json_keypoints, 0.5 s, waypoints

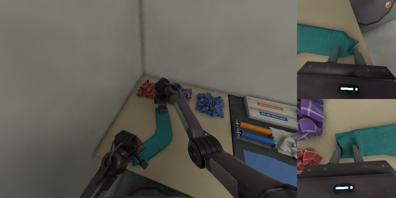R 608 -83 823, 2 -7 -100, -100 2 -2, 33. L 319 68 823, 4 -6 -100, -62 78 -7, 40. Base. Head 0 49. Camera 133 1 1466, 66 0 -75, 0 -100 0
{"right": {"points": [604.7, -75.4, 942.6, 634.1, -84.1, 823.6, 581.0, -82.8, 822.3]}, "left": {"points": [313.9, 75.3, 943.0, 300.4, 91.6, 821.1, 337.4, 44.9, 825.4]}, "base": [0.0, 0.0, 0.000], "head": [0.001, 0.849]}

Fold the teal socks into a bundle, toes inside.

{"right": {"points": [605.5, -71.4, 970.7, 644.1, -84.5, 854.3, 588.0, -83.2, 849.2]}, "left": {"points": [305.8, 84.5, 963.4, 291.6, 101.8, 841.5, 329.9, 53.6, 845.9]}, "base": [0.0, 0.1, 0.000]}
